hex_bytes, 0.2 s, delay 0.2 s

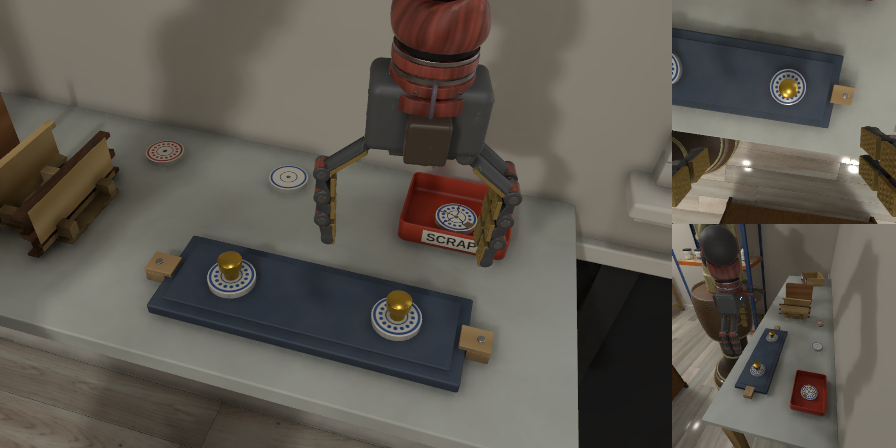R 77 398 406, 0 100 0, 100 0 -8, 132. Camera 585, 2 68 74, 100 -3 0

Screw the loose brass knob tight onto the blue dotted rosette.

done
